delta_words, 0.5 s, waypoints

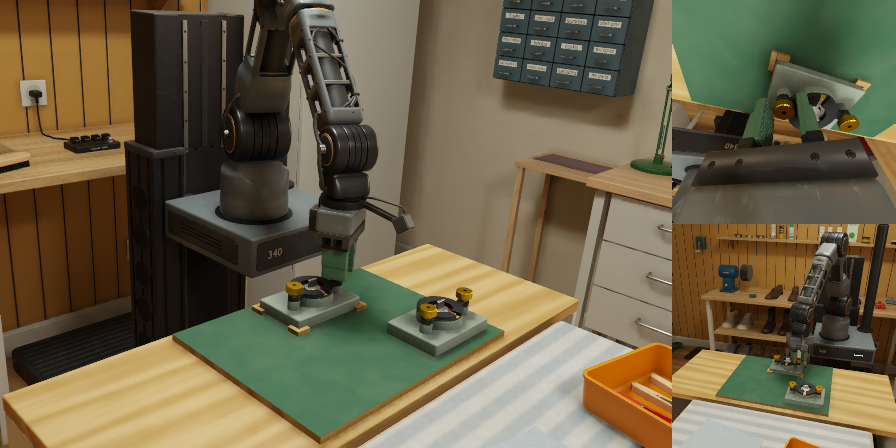R 30 409 955, -1 100 0, -29 -1 -96, 31. Base. Camera 482, 2 33 94, 100 -6 0

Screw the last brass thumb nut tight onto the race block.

R right 0 ccw 69 B500500500
